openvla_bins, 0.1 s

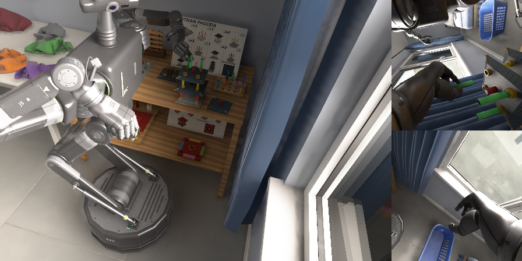R -207 13 816, -8 71 70, 98 16 -6, 23, tips 15 20 125, 15 73 125, 7 44 74, -10 40 66, -22 39 59. L -28 -349 1399, 68 73 9, 49 -54 69, 1, tips 15 -36 124, 16 -58 126, 6 -44 65, -10 -42 58, -22 -41 52. Base. Camera 1757, 8 -71 -70

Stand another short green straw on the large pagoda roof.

128 128 128 128 128 128 62 128 128 128 128 128 128 128 128 128 128 128 128 128 128 128 123 130 132 129 128 127 0 128 128 128 128 128 128 128 128 128 128 128 128 128 128 128 128 128 128
